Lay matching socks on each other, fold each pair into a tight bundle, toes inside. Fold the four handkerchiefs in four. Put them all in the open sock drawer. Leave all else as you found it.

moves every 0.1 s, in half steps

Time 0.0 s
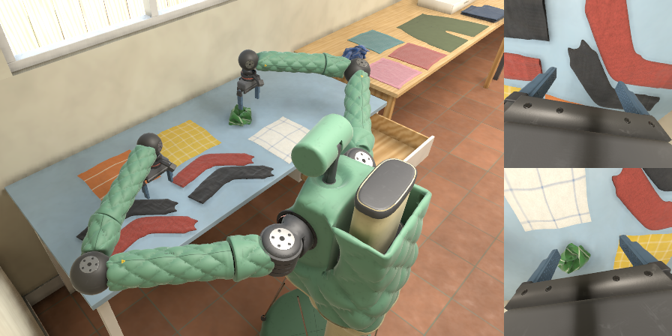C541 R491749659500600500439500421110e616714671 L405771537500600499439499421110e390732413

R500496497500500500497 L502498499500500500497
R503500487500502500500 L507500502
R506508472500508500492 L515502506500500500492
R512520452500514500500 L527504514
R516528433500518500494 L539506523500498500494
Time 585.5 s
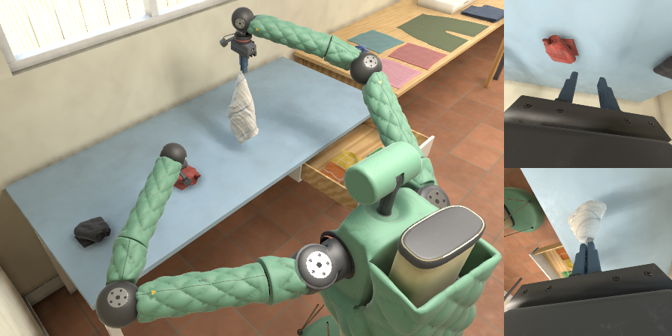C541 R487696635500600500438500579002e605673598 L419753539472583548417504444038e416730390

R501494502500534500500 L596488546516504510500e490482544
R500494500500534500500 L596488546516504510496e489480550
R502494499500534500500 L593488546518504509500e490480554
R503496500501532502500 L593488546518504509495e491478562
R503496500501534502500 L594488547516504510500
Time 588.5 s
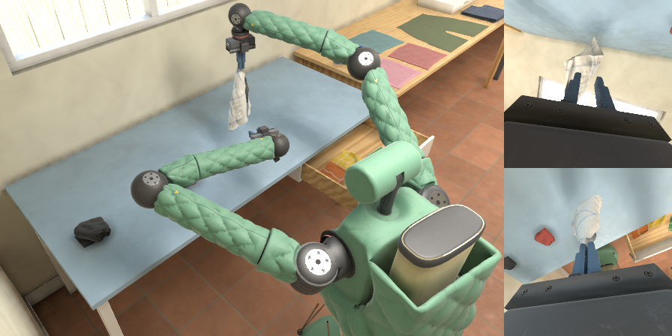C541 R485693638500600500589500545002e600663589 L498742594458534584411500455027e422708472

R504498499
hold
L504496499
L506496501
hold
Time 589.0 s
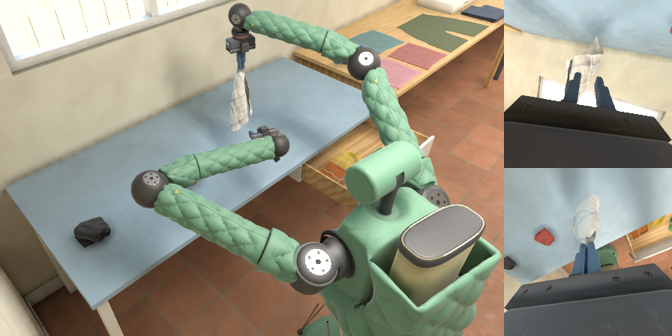C541 R485693638500600500589500546002e600663589 L498742594458534584411500455027e422708472

hold
hold
hold
hold
hold
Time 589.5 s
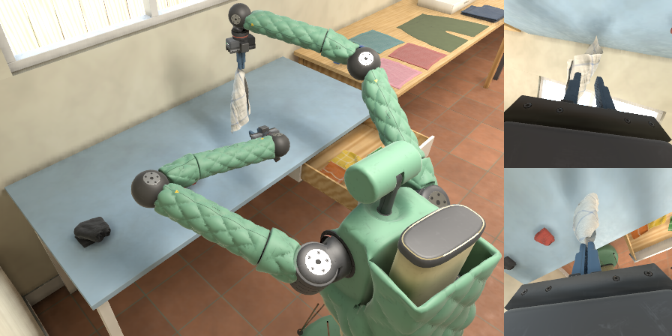C541 R485693638500600500589500546002e600663589 L498742594458534584411500455027e423708472

hold
hold
hold
hold
hold
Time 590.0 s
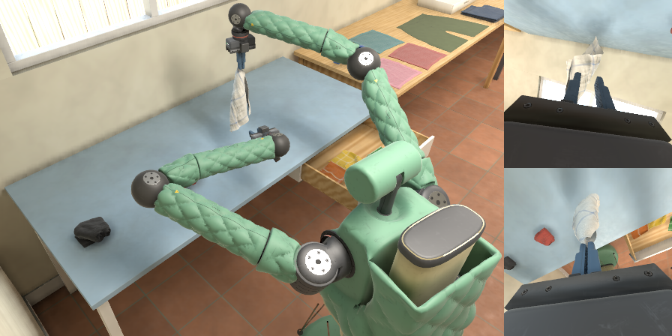C541 R485693638500600500589500546002e600663589 L498742594458534584411500455027e423708472

hold
hold
hold
hold
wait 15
L494504505500502500500
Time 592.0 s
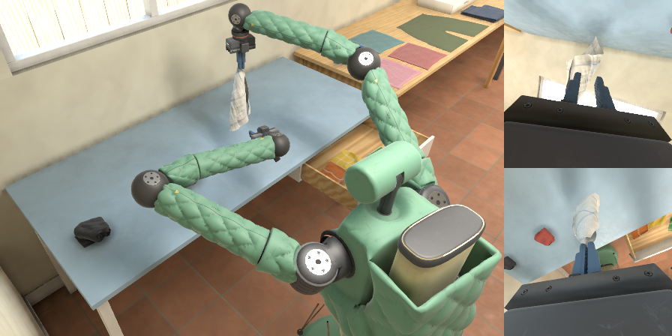C541 R485693638500600500589500546002e600663589 L498742594458534584411500455027e423708472

L482514512501506502500
L468524518503510500500
L459532523503514500500e477544465
L454536526503516500500e477546462
L455534531504516502500e480542465
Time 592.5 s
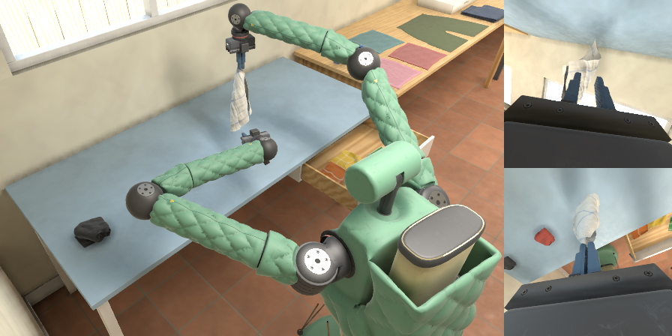C541 R484693638500600500589500546002e600663589 L491748599465533588407500462027e418715465

L458534531504518502500e482544468
L458534531504518502500e482544468
L460536530504520502500e485544471
L460536533506522501500e487550477
L465532533506524501500e487544477
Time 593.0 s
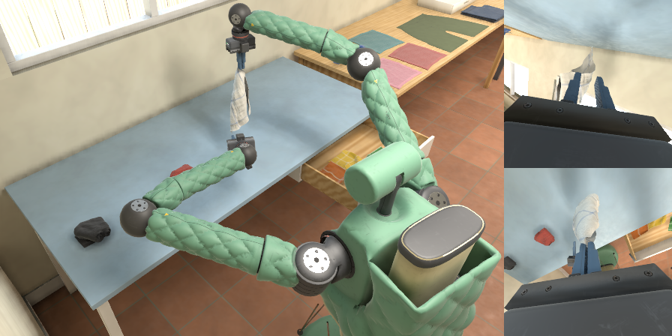C541 R485693638500600500589500546002e600663589 L479758607479529593402500478027e414725457

L465532533506526501500e491540482
L469532538504520502500e496538501
L471532544e500532523
L486528553501502502500e506526546
L498522555e510520554
